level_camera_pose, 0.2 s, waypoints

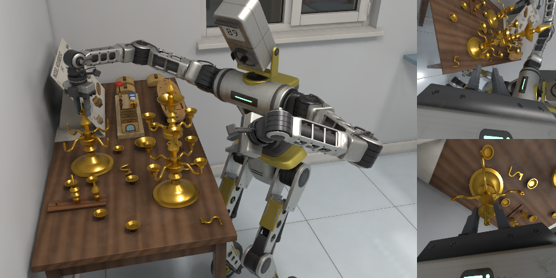R -480 717 1472, 0 100 0, 90 0 -43, 33. L 58 608 1037, -50 61 62, 15 -64 75, 24. Base. Camera 1743, 0 50 87, 100 1 0
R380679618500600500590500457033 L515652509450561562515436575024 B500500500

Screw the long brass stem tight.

R380679618500600500599500483043 L515652509450561561515436576024
